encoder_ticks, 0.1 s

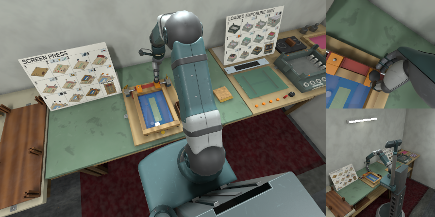R joints 6 46 87 48 14, 586 -28 79, -57 21 -80, 75 -27 -60, 35, tips 15 22 124, 24 72 125, 6 72 125. Torso joints 695. Base. Camera 2 149 766, 47 -18 -87, -35 -94 0
2111,2567,3035,2593,2213,35,15,22,124,24,72,125,6,72,125,695,0,0,2048

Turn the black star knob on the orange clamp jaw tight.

2091,2578,3013,2603,1955,35,16,22,125,24,72,125,6,72,125,695,0,0,2048
